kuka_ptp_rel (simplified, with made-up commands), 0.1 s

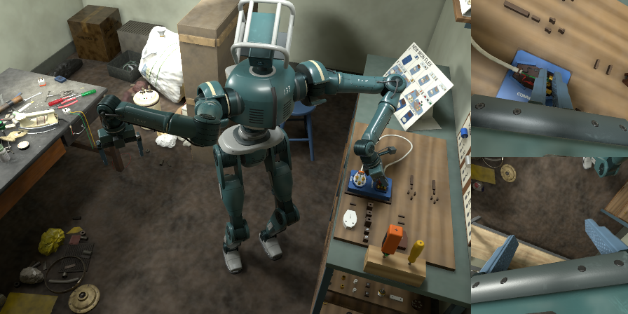R joints 113 13 70 107 64 97 55, 164 -571 345, 0 0 -100, 0 100 0, 110. L joints 91 68 -118 122 -135 86 126, 410 396 91, 28 51 -82, 88 -47 1, 11. Torso joints 432. Base. Camera 1193 -546 1253, -68 25 -69, 35 94 0

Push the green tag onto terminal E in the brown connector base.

L: PTP_REL {A1 -0.21, A2 -0.01, A3 -0.08, A4 -0.05, A5 -0.21, A6 -0.15, A7 0.13}
